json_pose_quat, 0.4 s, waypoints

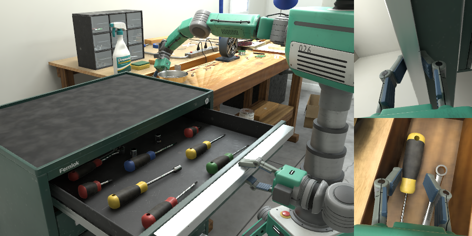R 410 -768 -9, 46 49 -75, 52 -83 -22, 40. L 574 241 67, 47 -88 2, 1 -2 -100, 19. Base. Camera 974 762 465, -37 -84 -39, -91 41 -1
{"right": {"position": [0.410, -0.768, -0.009], "rotation": [0.195, -0.908, -0.220, -0.298], "gripper": 0.040}, "left": {"position": [0.574, 0.241, 0.067], "rotation": [0.172, -0.168, 0.678, -0.695], "gripper": 0.019}, "base": [0.000, 0.000, 0.000]}

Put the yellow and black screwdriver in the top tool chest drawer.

{"right": {"position": [0.411, -0.771, -0.013], "rotation": [0.158, -0.908, -0.235, -0.310]}, "left": {"position": [0.575, 0.243, 0.069], "rotation": [0.166, -0.171, 0.688, -0.686], "gripper": 0.000}}
